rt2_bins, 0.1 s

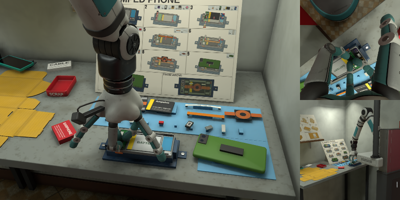R 478 -2 36, -7 4 -100, 97 25 -5, 14, tips 0 -15 132, 102 -33 138, 9 12 132, -9 12 132, -102 -33 138. Base. Camera 81 -281 485, 74 37 -57, 42 -91 -4

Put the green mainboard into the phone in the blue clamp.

0 128 128 126 128 129 127 239 128 128 128 128 128 128 128 128 128 128 128 128 128 128 128 128 128 128
